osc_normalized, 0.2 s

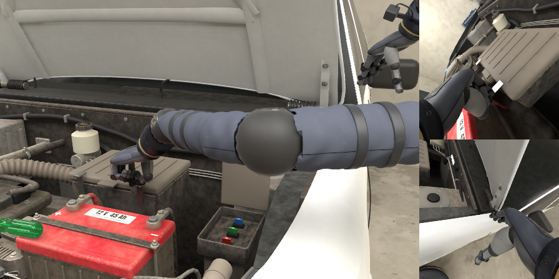R 438 55 1097, 0 0 -100, 100 0 0, 96, tips 15 -12 123, 21 106 124, 4 106 125, -13 107 122, -28 104 102. L 577 653 869, 10 10 -99, -86 -50 -14, 0, tips 21 -44 80, 17 -48 124, 6 -44 74, -10 -40 66, -22 -39 59. Camera -266 817 1267, 87 -38 -31, -40 -92 -1

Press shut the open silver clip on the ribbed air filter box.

[-0.001, 0.003, 0.000, 0.000, 0.000, 0.000, -1.00, 0.000, 0.000, 0.000, 0.000, 0.000, 0.000, 0.000, 0.000, 0.000, 0.000, 0.000, 0.000, 0.000, 0.000, 0.000, 0.012, -0.010, 0.004, 0.000, 0.000, 0.000, 1.00, 0.000, 0.000, 0.000, 0.000, 0.000, 0.000, 0.000, 0.000, 0.000, 0.000, 0.000, 0.000, 0.000, 0.000, 0.000]
